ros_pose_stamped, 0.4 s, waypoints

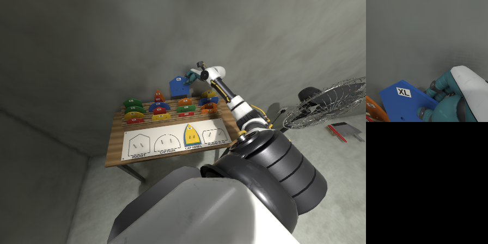R 569 -451 233, 38 60 -71, 89 -46 9, 0, tips 17 40 123, 21 54 126, 4 52 124, -13 49 121, -27 50 109. Base. Head -37 55. Camera 51 -50 727, 46 -34 -82, -60 -80 0
pose: {position: {x: 0.5690, y: -0.4507, z: 0.2334}, orientation: {x: -0.780, y: -0.495, z: -0.345, w: 0.163}}
gripper: {position: 0.0000}
thumb: {thumb_x: 0.0168, thumb_y: 0.0399, thumb_z: 0.1233}
index: {index_x: 0.0210, index_y: 0.0542, index_z: 0.1256}
middle: {middle_x: 0.0038, middle_y: 0.0515, middle_z: 0.1243}
ring: {ring_x: -0.0125, ring_y: 0.0490, ring_z: 0.1207}
little: {little_x: -0.0272, little_y: 0.0497, little_z: 0.1093}
base: {forward: 0.0000, left: 0.0000, turn_left: 0.000}
head: {pan: -0.645, tilt: 0.953}

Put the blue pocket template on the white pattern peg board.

pose: {position: {x: 0.5634, y: -0.3674, z: 0.2772}, orientation: {x: -0.805, y: -0.449, z: -0.285, w: 0.264}}
gripper: {position: 0.0005}
thumb: {thumb_x: 0.0198, thumb_y: 0.0779, thumb_z: 0.1003}
index: {index_x: 0.0187, index_y: 0.0300, index_z: 0.1130}
middle: {middle_x: 0.0049, middle_y: 0.0418, middle_z: 0.1190}
ring: {ring_x: -0.0117, ring_y: 0.0454, ring_z: 0.1192}
little: {little_x: -0.0271, little_y: 0.0497, little_z: 0.1093}
base: {forward: 0.0001, left: 0.0000, turn_left: 0.000}
